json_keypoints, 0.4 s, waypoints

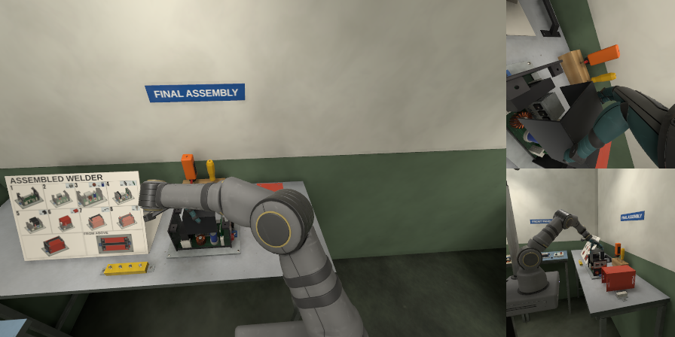R 481 298 179, 1 -41 -91, 100 4 -1, 81, tips 13 -13 101, 18 93 101, 4 90 105. Base. Camera 25 154 715, 77 -5 -64, -7 -100 0
{"arm": {"points": [479.6, 347.8, 288.3, 430.4, 296.7, 179.3, 530.9, 300.2, 178.6], "thumb": [12.6, -12.9, 101.4], "index": [18.0, 93.4, 100.7], "middle": [3.8, 90.1, 105.1]}, "base": [0.0, 0.0, 0.000]}

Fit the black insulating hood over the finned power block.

{"arm": {"points": [479.9, 347.9, 277.4, 432.2, 297.4, 168.2, 529.3, 299.8, 167.8], "thumb": [11.1, -7.4, 102.6], "index": [18.0, 87.4, 102.7], "middle": [3.3, 79.9, 106.1]}, "base": [0.0, 0.1, 0.000]}
